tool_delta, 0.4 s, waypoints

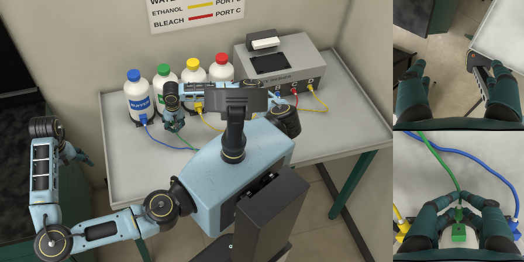R -139 1271 1001, -2 100 3, -97 -1 -23, 0, tips 18 -5 131, 19 10 131, -19 14 131, -19 -13 130. L -438 1009 624, 0 100 0, 78 0 62, 112, tips 19 66 131, 19 -66 131, -19 -66 131, -19 66 131. Base. Camera 1325, -3 79 61, 100 4 0

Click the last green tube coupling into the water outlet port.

R491499500501500495500t501532475i500456462m500456465r500542466 L500500500 B500500500
